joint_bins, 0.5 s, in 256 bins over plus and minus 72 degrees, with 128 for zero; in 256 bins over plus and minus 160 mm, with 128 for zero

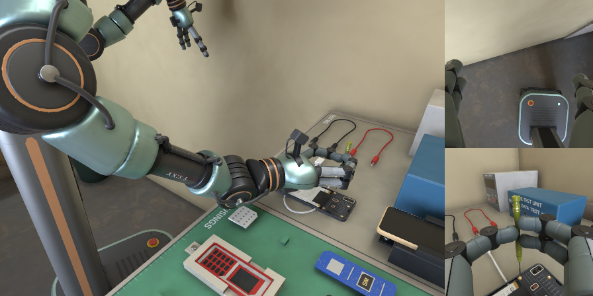R joints -38 29 91 53 39 70, 386 -462 89, 97 -25 -1, -25 -97 1, 0, tips 0 -9 130, 12 7 131, -12 7 131. L joints -4 2 129 1 -103 91, 439 242 161, 37 0 -93, 0 -100 0, 126, tips 0 75 145, 12 -74 147, -12 -74 147. Torso joints 794. Base. Camera -73 -733 398, 47 72 -51, 84 -54 0

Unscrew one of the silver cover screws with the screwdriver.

161 86 121 176 176 51 0 128 128 128 128 128 128 128 128 128 128 128 128 128 128 128 255 128 128 128 128 128 128 128 128 128 128 128 128 128
